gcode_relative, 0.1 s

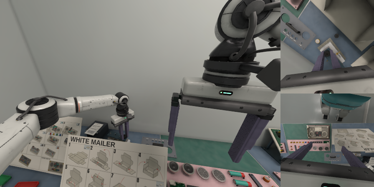R 367 -63 1179, 0 0 -100, 0 100 0, 128. L 570 260 912, 0 0 -100, -85 52 0, 25. Base. Camera 159 27 1390, 88 28 -38, 30 -95 0

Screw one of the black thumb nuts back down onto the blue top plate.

T2 G91 G1 X0.0 Y0.0 Z0.0 A0.0 B0.0 C-4.0 S0.4
